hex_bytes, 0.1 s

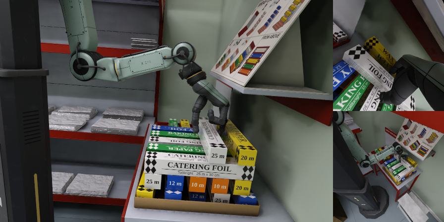R 156 246 739, -10 97 -20, 99 10 -1, 36, tips 19 18 149, 19 94 150, 8 53 89, -13 48 80. Base. Camera 1210, 2 25 97, 100 -7 0

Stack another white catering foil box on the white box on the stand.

80581C803800800800B808008008007FF8117FF800800800800800800800800800
